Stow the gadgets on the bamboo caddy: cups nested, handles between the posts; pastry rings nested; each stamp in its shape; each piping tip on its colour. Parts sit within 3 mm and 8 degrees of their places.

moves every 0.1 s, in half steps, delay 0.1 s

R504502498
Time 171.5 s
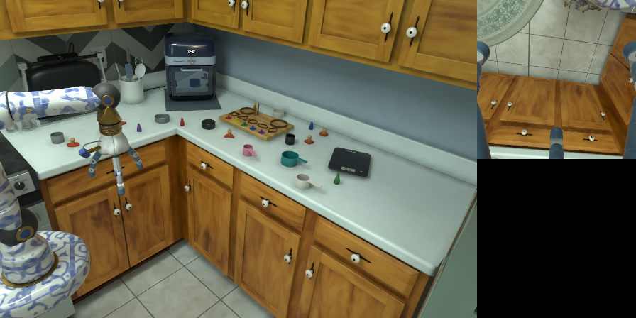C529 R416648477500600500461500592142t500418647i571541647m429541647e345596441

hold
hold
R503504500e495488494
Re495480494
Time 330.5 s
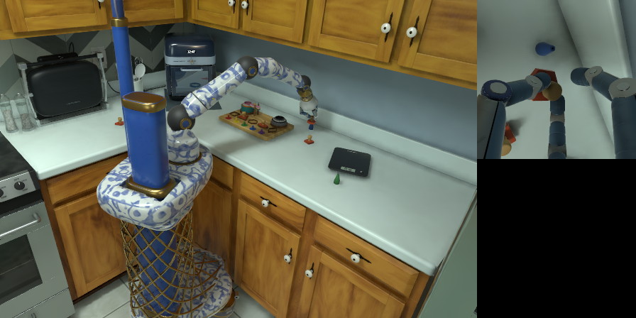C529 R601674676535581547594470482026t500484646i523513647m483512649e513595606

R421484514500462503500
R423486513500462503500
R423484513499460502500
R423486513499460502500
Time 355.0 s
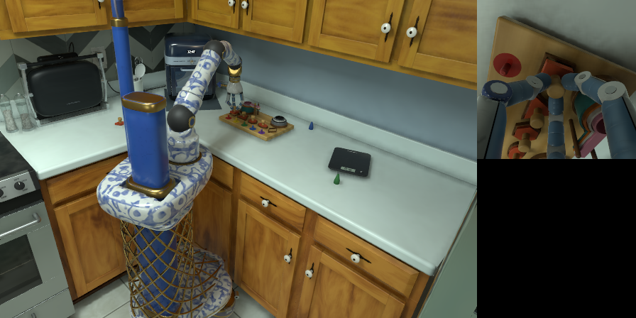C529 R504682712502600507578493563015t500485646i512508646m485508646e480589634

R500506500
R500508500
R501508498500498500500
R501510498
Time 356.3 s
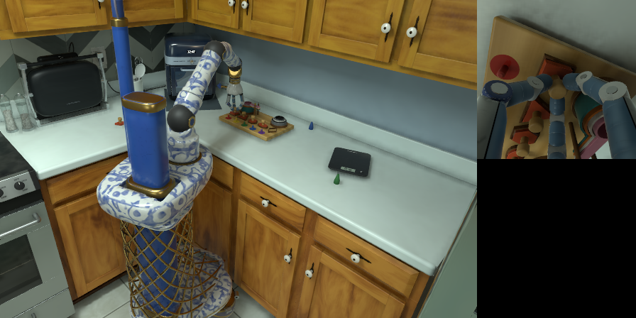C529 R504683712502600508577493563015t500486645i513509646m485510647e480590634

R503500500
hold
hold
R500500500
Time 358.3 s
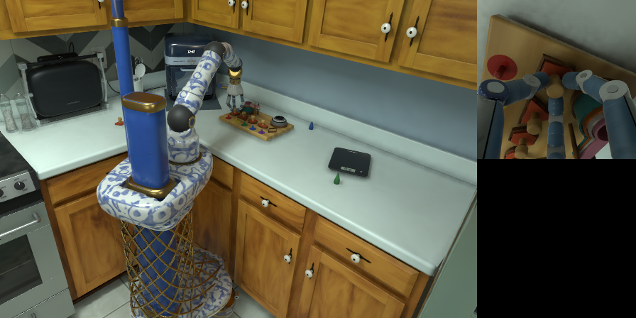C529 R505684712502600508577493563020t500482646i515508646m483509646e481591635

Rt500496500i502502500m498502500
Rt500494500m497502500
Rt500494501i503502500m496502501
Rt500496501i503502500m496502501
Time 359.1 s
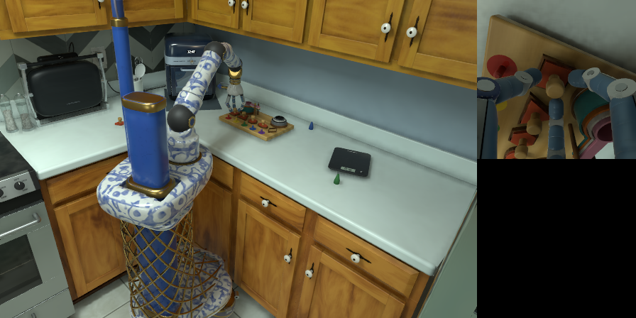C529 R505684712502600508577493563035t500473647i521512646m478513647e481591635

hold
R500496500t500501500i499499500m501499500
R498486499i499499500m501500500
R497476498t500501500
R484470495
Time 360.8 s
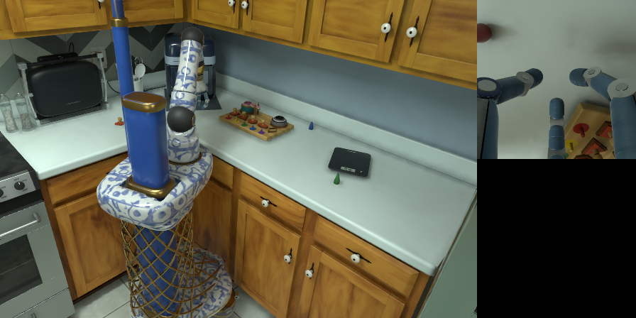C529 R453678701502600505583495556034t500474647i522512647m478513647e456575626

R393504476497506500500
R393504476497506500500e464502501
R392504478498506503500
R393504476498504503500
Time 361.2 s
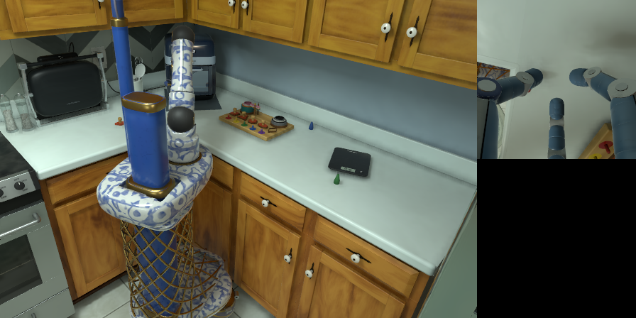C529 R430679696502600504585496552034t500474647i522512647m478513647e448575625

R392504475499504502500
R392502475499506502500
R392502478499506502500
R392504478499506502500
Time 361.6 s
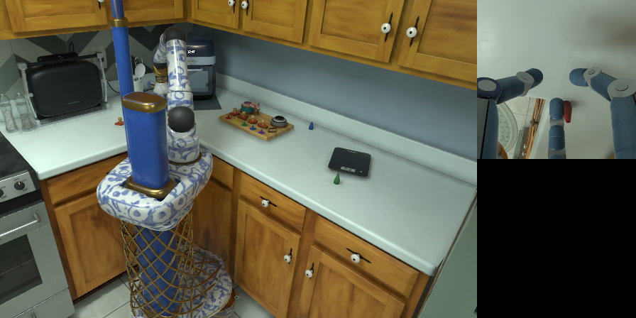C529 R408680691501600503587498549034t500474647i522512647m478513647e439576625

R392504478499506502500
R392504475499506502500
R393502476499506502500
R393504476499506502500
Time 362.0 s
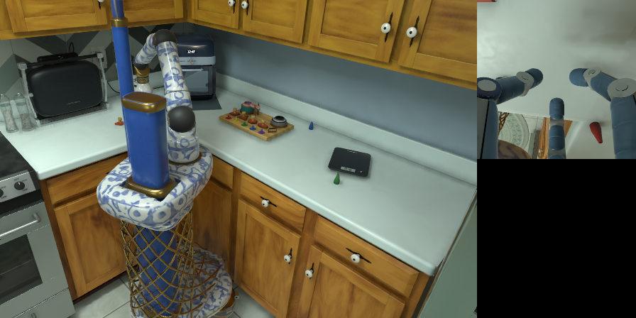C529 R385681686501600501589498545034t500474647i522512647m478513647e428580627

R395504478499504502500
R402504478499504502500
R413502481500504503500
R438500487500504503500
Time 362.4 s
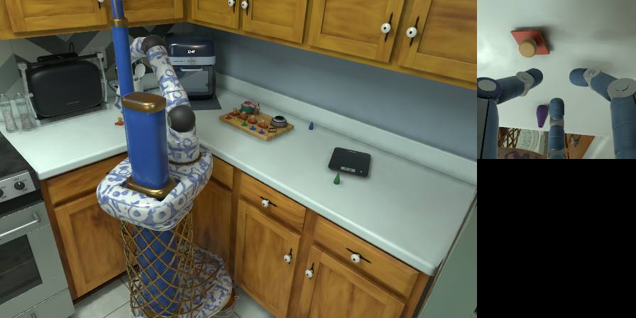C529 R363682681501600500591499541034t500474647i522512647m478513647e416586628

R462500492
R484502495
hold
hold
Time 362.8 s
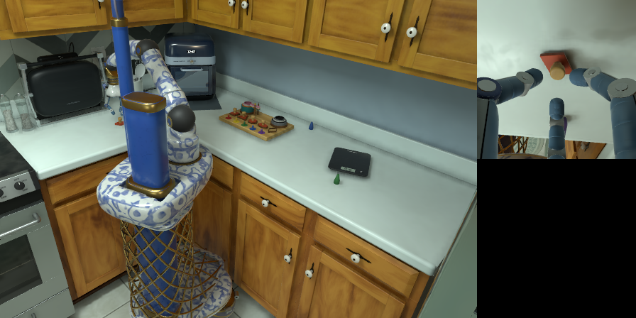C529 R353682679500600500592500540034t500474647i522512647m478513647e410590628

R502498501
hold
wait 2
R502498501
hold
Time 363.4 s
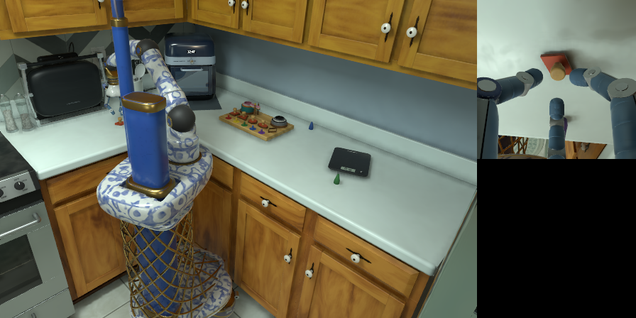C529 R353682679500600500592500540034t500474647i522512647m478513647e411590628

hold
hold
R502506501
R503516500
R503532500
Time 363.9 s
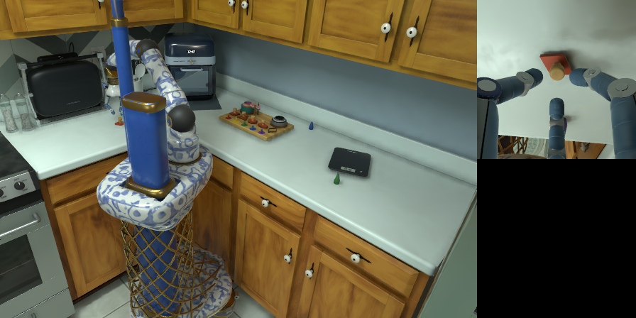C529 R354682679500600500592500540034t500474647i522512647m478513647e411590628

R502540501
R500536500
R500524500
R501512498
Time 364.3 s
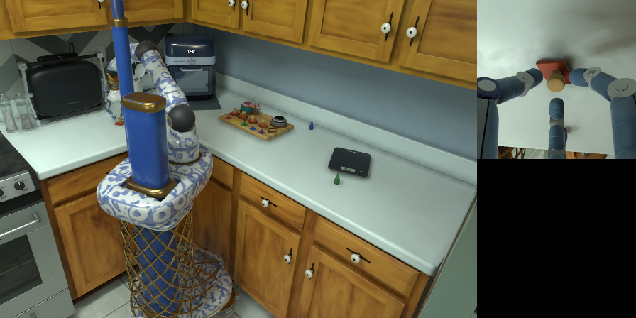C529 R354689679500600500592500540034t500474647i522512647m478513647e409592629

hold
hold
hold
Rt500505500i495497500m504497500
hold
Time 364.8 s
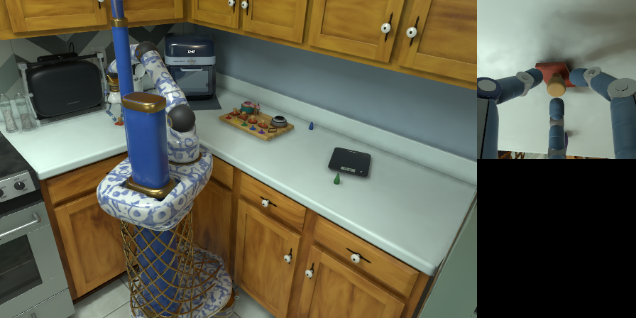C529 R354691679500600500592500540034t500474647i522512647m478513647e409593630

Rt500505500i495497500m504497500
Rt500505500i495497500m505497500
Rt500505500i495497500m505497500
Rt500505500i495497500m505497500
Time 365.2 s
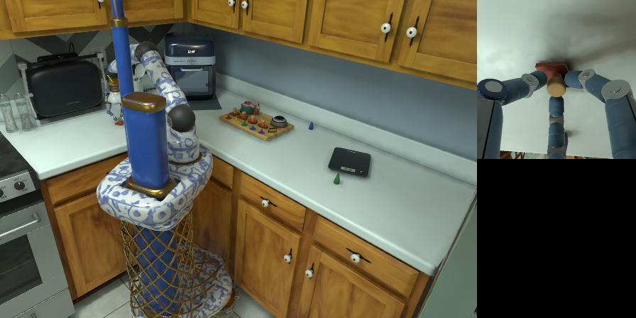C529 R354691679500600500592500540023t500480647i516509647m483510647e409593630

Rt500503500i497498500m505497500
Rt500503499i496498498m504498498
Rt500506497i491495495m508495495
Rt500508496i489494494m510494494
Rt500506497i491495495m508495496
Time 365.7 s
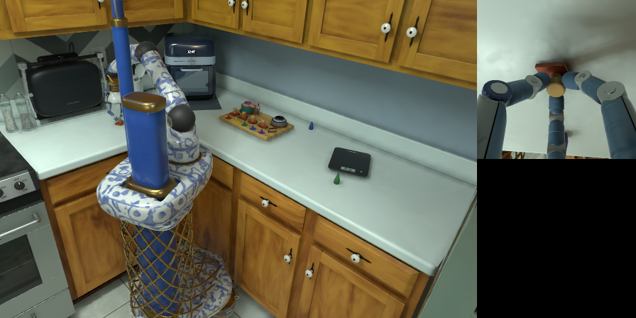C529 R354691679500600500592500540016t500484647i513508647m486508647e409593630

Rm508496496
hold
Rt500506497
hold
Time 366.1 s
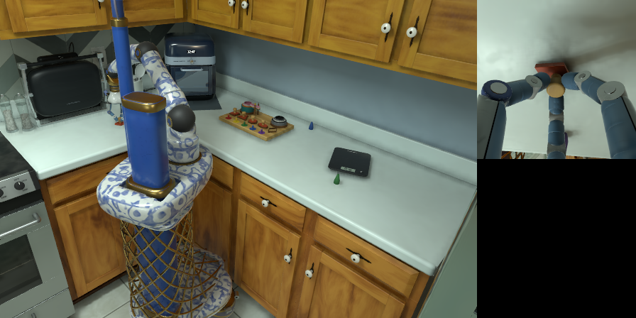C529 R354691679500600500592500540016t500484647i513507647m486508647e409593630

R500492500t500507497m509495495
R500480500i491495495
R510466500500498500500
R528456498
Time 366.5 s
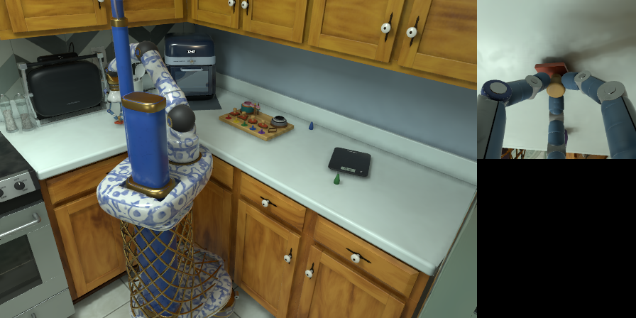C529 R354689679500600500592500540016t500484646i513507647m486508647e410592629

R552450496500496500500
R576450494498496499500i490494495
R595462493498494499500t500508496i490494494m510494494
R608478492498494499500i489494494m511494494e568450478
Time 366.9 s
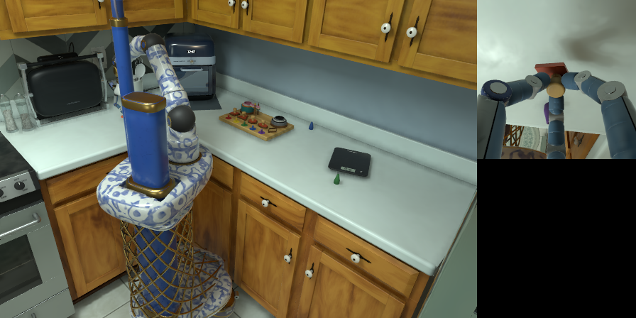C529 R366679678500600500591500542016t500484646i513507647m486508646e417584626

R611490490498494499500e567458477
R613496491498494499500e562462473
R611496490498494499500e556468471
R611496490498494499500e553470472
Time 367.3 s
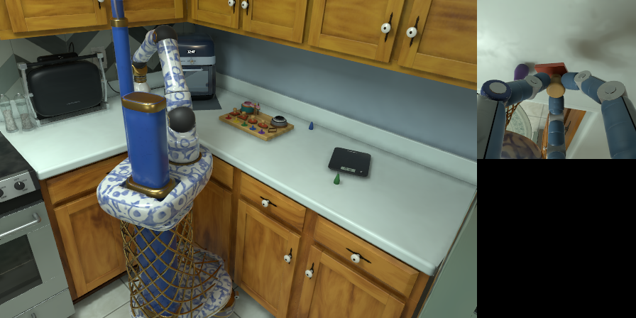C529 R389677676499600500589501546015t500484646i513507647m486508646e431574620

R614496490498494499500
R613496491498494499500
R612496493498494499500
R610496492498494499500
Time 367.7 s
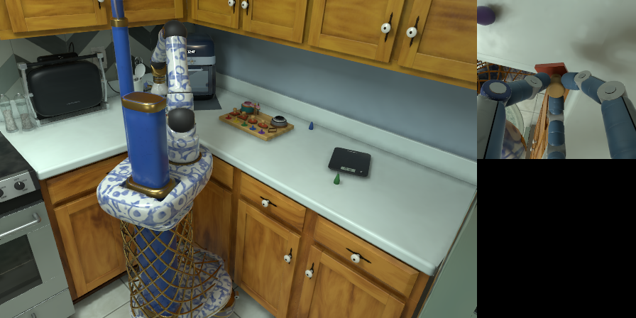C529 R413676674499600500586501550015t500484646i513507647m486508646e442568614

R611496490498494499500
R611496490498494499500
R611496490500494497500
R611496490501494498500
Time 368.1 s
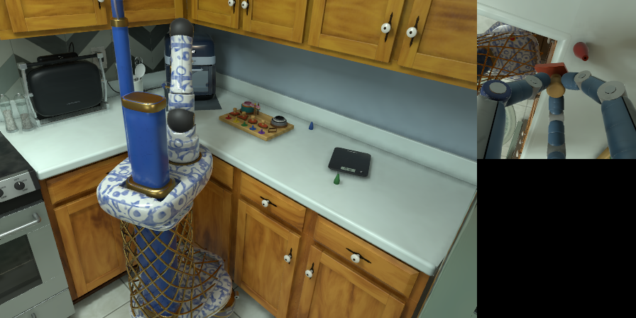C529 R436675673499600500584501554015t500484646i513507647m486508646e449565608

R610496492500494500500
R610496492498494499500
R612496493498494499500
R610496492
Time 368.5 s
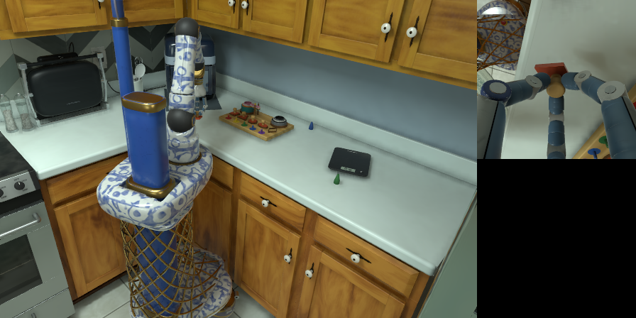C529 R460674671499600500581501558015t500484646i513507647m486508646e455564605

R611496490498496499500
R610496492498494499500
R612494493501494498500
R611496490501494498500
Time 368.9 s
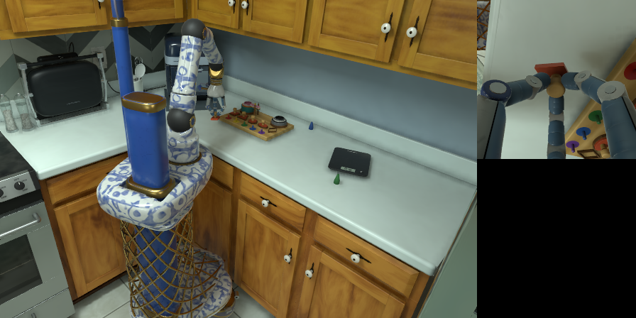C529 R483673669499600499579502561015t500484646i513507647m486508646e462564605

R611496490500494500500
R610496492498494499500
R612496493500494497500
R610496492501494498500
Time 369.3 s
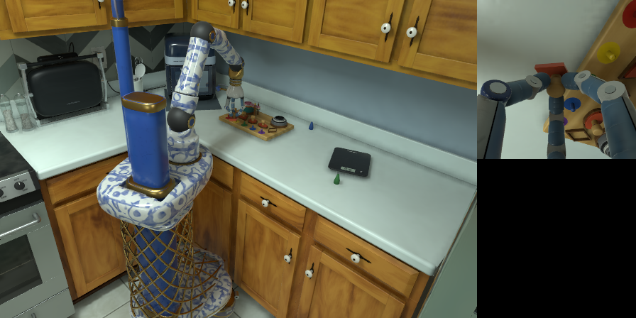C529 R506673667499600499576502565015t500484646i513507647m486508646e470567607

R611496490500494500500
R612494493500494500500
R609500493501494498500
R605508492501494498500
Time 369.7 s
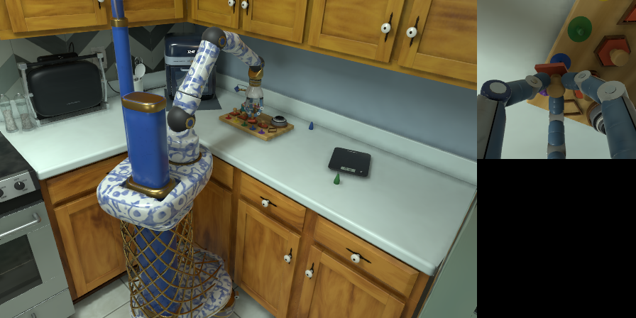C529 R530672665498600499573502568015t500484646i513507647m486508646e481572610

R595520493t500509496m510494495
R582530493501496498500e555540510
R561534495e545534506
R540526497501498498500
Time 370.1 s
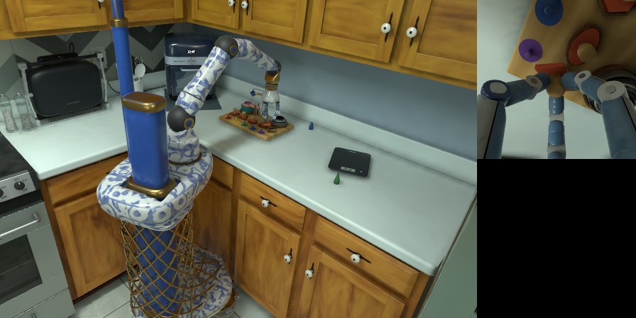C529 R549677664498600499571502570015t500484646i513507647m486508646e493580613

R523516499
R516510499
R510506500
R506504499
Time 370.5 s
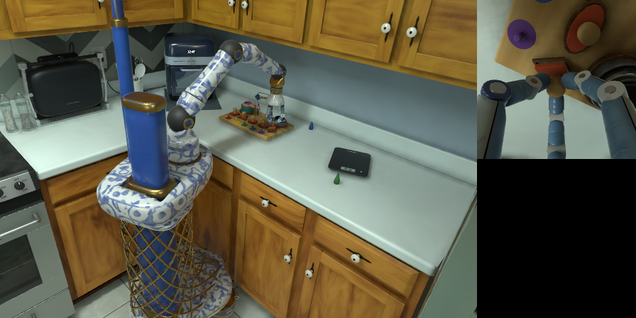C529 R554680663498600500571501571015t500484646i513507647m486508646e498585614

hold
hold
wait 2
R500504500
R500510497502500504500
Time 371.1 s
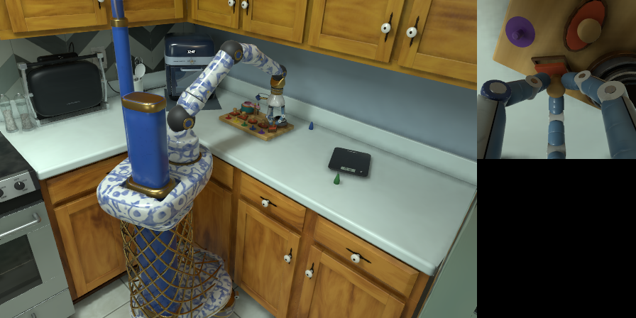C529 R554680663499600500571501571015t500484646i513507647m486508646e498585615

R500510497
R500508500
R500508500
R500508500
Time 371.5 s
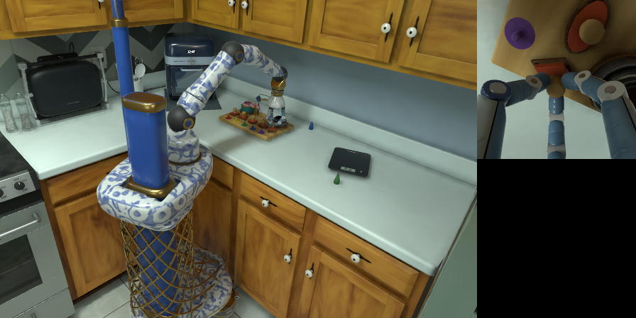C529 R554682663497600501571502571015t500484646i513507647m486508646e499586614

R500506500
R500506500
hold
hold
